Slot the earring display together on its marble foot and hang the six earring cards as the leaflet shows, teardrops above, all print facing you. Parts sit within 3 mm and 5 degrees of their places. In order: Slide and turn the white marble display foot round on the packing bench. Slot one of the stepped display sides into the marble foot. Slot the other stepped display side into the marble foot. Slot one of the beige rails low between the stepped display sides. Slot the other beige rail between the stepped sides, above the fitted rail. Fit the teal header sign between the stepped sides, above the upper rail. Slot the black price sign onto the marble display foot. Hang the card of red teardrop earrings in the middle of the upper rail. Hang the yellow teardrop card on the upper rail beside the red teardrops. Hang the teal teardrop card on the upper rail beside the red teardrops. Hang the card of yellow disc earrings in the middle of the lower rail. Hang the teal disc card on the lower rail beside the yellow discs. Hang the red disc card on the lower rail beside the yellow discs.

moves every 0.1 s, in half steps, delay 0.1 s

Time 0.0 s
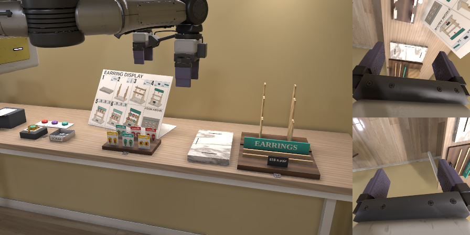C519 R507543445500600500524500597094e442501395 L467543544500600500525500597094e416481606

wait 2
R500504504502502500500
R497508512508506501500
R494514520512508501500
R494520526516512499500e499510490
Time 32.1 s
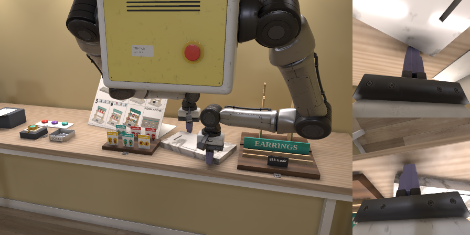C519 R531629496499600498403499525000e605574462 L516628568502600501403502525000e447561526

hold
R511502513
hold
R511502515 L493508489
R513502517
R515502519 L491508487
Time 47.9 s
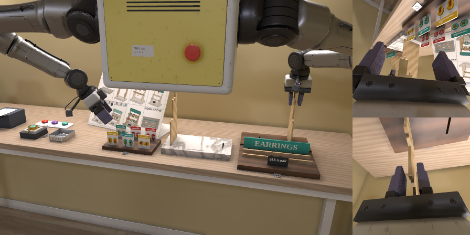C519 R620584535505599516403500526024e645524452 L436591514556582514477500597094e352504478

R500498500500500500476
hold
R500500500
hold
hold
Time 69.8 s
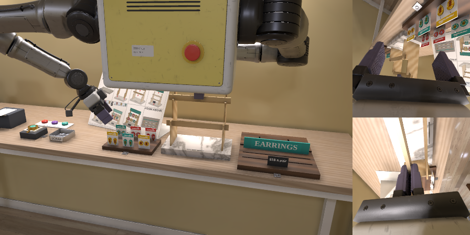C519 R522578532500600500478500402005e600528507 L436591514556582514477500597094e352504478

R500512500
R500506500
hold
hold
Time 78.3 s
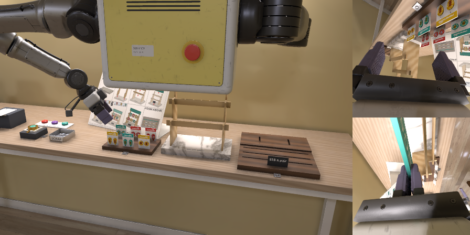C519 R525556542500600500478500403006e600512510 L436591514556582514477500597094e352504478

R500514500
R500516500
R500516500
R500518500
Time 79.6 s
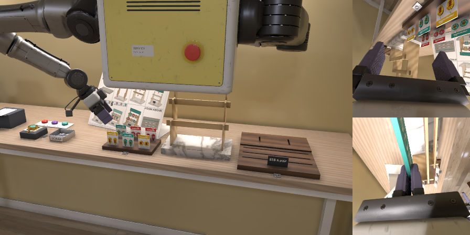C519 R525563542500600500478500403006e600516510 L436591515556582514477500597094e352504478

hold
hold
hold
hold
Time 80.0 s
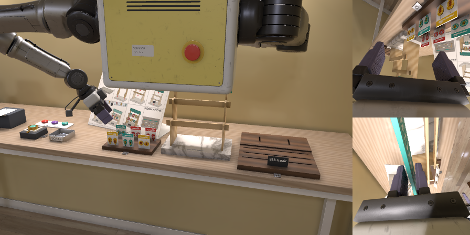C519 R525563542500600500478500403019e600517510 L436591514556582514477500597094e352504478

R500496500
R500476500
R502456498
R515450483502504502500
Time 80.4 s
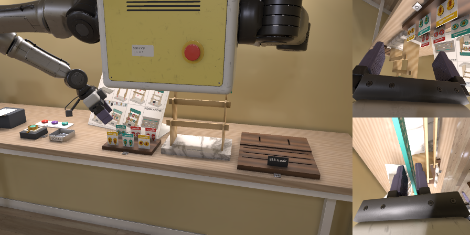C519 R525560542500600500478500403019e600516510 L436591514556582514477500597094e352504478

R529456464504510502500
R540476445508522505500
R547498437511530507540
R549516436511534509540
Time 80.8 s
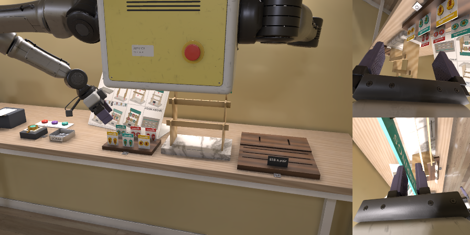C519 R531553533498600505467504406019e607512506 L436591515556582514477500597094e352504478

R547524443511536509540
R544530453513536509540
R543536459513536507540
R545542467513536507540
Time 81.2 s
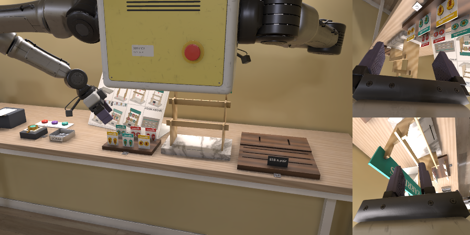C519 R541558522494599516443509418034e621517494 L436591515556582514477500597094e352504478

R546546474511534507540e545526441
R546546479511534509535e543524439
R546548481513536509500
R545548483513536507500
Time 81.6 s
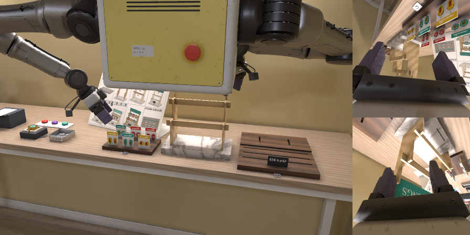C519 R551568517493596526424512436070e631523482 L436591515556582514477500597094e352504478

R545550483513534507500
R545550483513534507500
R546550481513536509500
R546548479513536509500
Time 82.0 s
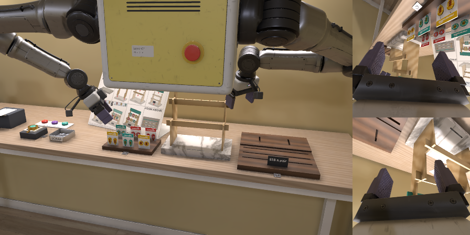C519 R559577514496593536411513456082e637529468 L436591515556582514477500597094e352504478

R548548478513536507500
R548546474513536507500
R549546470513534507500
R551544464513534507500
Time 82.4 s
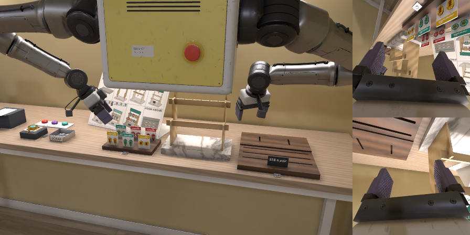C519 R570588508502589546401510486082e641534454 L436591515556582514477500597094e352504478

R553546458513536509500
R554548450513536509500e513492431
R557550444513534507500
R557556440512528505500
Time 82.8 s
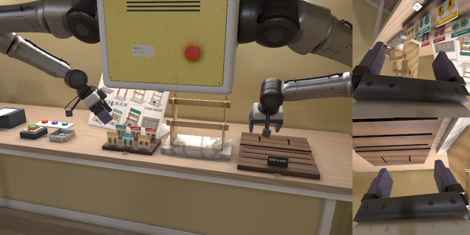C519 R581598499509584553401504512082e644534439 L436591514556582514477500597094e352504478

R555564442508522505500
R539560457504512502500
R522550476
R509530491
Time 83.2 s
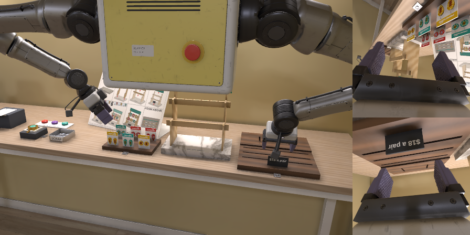C519 R591611488515582556403500525082e646532427 L436591514556582513477500597094e352504478

hold
hold
hold
R500520500
R500542500
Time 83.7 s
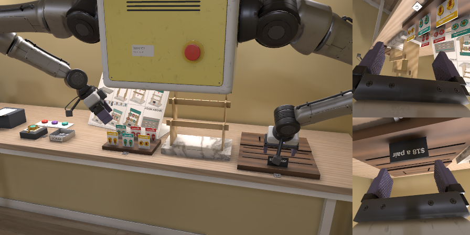C519 R591613488514582556403500525082e645533426 L436591514556582514477500597094e352504478

R500544500
R500530500
R500514500
hold
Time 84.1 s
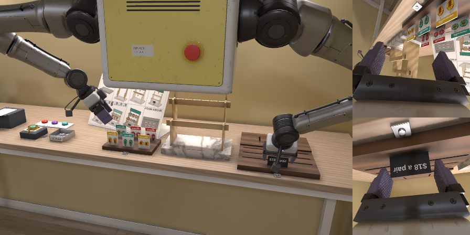C519 R592621488515582556403500525082e644538427 L436591515556582514477500597094e352504478

R500500500
R500500500500502500460
R500500500500502500460
R500500500500500502460
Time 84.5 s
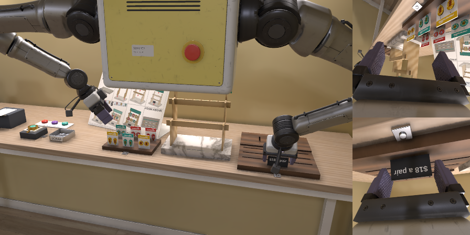C519 R592621488515582556403500526082e643538427 L436591514556582514477500597094e352504478

hold
R500500500500500500460
R500500500500500500460
R498496500500500500490
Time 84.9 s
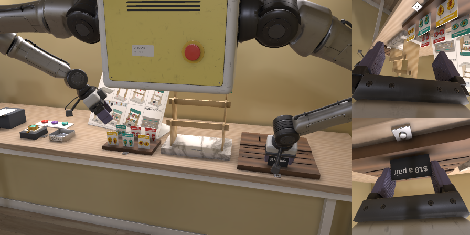C519 R592621488514582556403500525069e643538427 L436591514556582514477500597094e352504478

R498482500500500500490
R492468503500500500490e506486506
R469462512502500500500
R442464522504500498500
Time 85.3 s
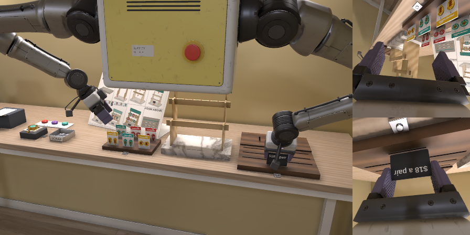C519 R590617488514582556403500525069e644537428 L436591514556582514477500597094e352504478

R415474530506498498500
R401482536510498497500e457576561
R395488540512498497500e445584568
R395490540512498497500e435584567
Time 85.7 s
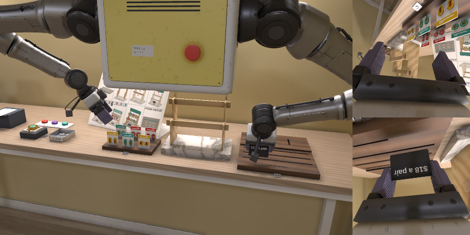C519 R573612495515578560403500524069e639547436 L436591514556582514477500597094e352504478

R395494538512498497500e427580565
R397494538512500497500e419574562
R395494540512500499500e413568559
R395494540512498499500e409560557
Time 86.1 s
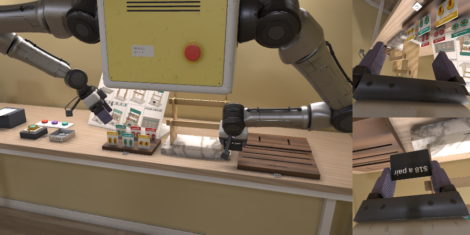C519 R551610503516572567403500524069e624564450 L436591515556582514477500597094e352504478

R397496538510498497500e405554555
R399498538510498497500e404546553
R405506539508498499500e408536545
R415516535506498500500e419528538
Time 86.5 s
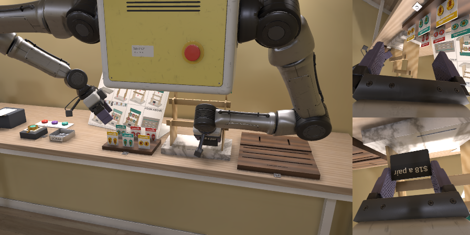C519 R529610511517567573403500523069e604575462 L436591515556582514477500597094e352504478

R446526528e444516522
R475530518
R495520508
R500508502
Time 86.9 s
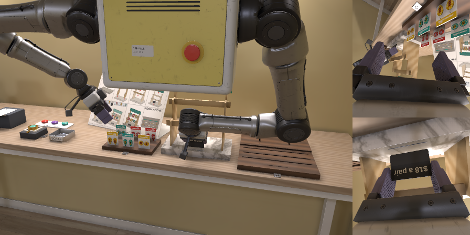C519 R519615517517565574403500522069e592579467 L436591515556582514477500597094e352504478

hold
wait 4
R502500498
hold
hold
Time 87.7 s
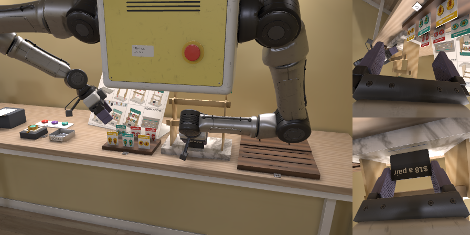C519 R519615517516565574402499522069e592579467 L436591515556582514477500597094e352504478

hold
R498506498
R500512498
R500512498
R500508500
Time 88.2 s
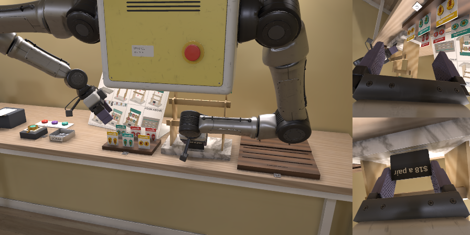C519 R519616516516565574402499522069e591580466 L436591515556582514477500597094e352504478

R498504498
R498504496
R498504494
R498504494496500500500
